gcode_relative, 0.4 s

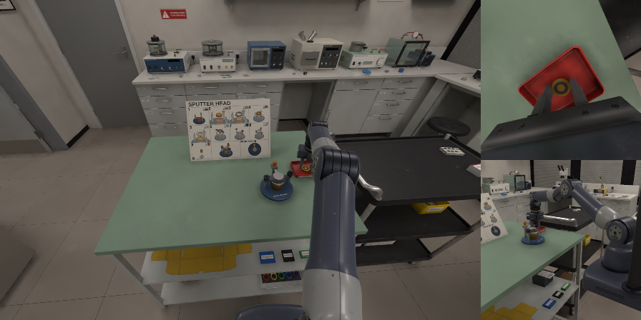R 722 -134 22, 6 -2 -100, -20 -98 1, 37. Base. Head 3 40. Camera 27 157 649, 76 3 -65, 4 -100 0

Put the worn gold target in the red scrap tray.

G91 G1 X0.1 Y0.0 Z-2.1 A0.0 B0.1 C0.0 S47.5
